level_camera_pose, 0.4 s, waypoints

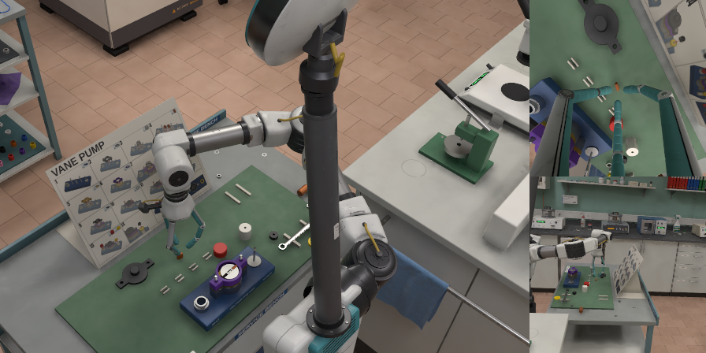R -162 1314 1014, 0 100 0, 29 0 96, 26, tips 0 -19 199, 17 10 200, -16 10 200. Camera 1375, 3 72 70, 100 -5 0
R459829504500600500529500596026t500500500i500500500m500500500

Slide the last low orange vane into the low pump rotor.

R458829502500600500551500586025
